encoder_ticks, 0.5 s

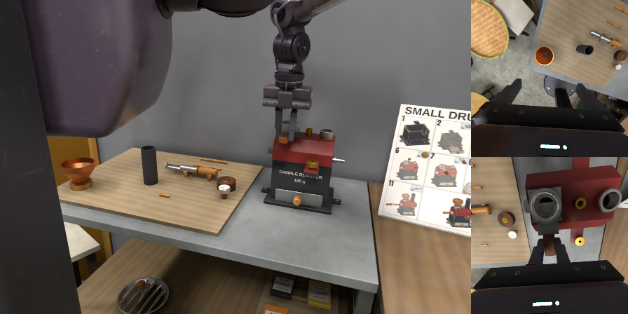R joints 114 63 -127 107 -72 6 -34, 448 -330 200, 0 0 -100, -24 -97 0, 21. L joints 138 40 -129 109 -73 31 152, 463 211 352, 0 0 -100, 0 -100 0, 110. Torso joints 835. Base. Camera -336 -255 439, 93 6 -36, 7 -100 2
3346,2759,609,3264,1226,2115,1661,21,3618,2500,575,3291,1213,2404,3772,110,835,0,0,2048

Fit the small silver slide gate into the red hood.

3337,2741,613,3229,1233,2123,1646,0,3618,2501,575,3292,1213,2404,3773,110,835,0,0,2048
